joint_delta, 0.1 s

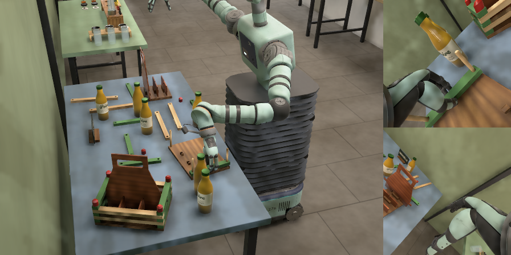R joints 83 99 -30 109 130 -110 72, 471 -352 362, 0 0 -100, 100 0 0, 81, tips 13 -10 103, 18 89 104, 3 90 105. L joints 38 72 -23 87 87 -132 156, 494 555 33, 1 1 -100, 12 -99 -1, 15, tips 14 -24 104, 18 -52 105, 3 -52 105. Torso joints 178. Base. Camera 902 1743 1019, -23 -81 -54, -96 28 -1

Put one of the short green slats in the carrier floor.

Rt500500500i500500500m500500500 L494493498496483515494485t501485495i499509497m500505498 B500500500
